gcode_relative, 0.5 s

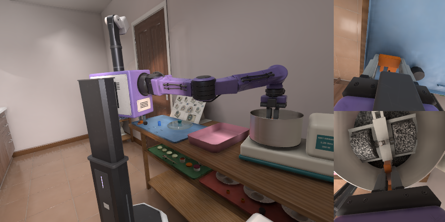R 239 -760 212, 0 0 -100, -14 -99 0, 15. L 568 334 19, -1 0 -100, -27 -96 0, 57. Base. Camera -638 -767 463, 81 54 -22, 54 -84 -7

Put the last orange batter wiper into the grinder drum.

T1 G91 G1 X0.1 Y0.1 Z-9.5 A0.0 B0.0 C0.0 S0.0
T2 G91 G1 X0.0 Y0.0 Z0.0 A0.0 B0.0 C-0.2 S47.2
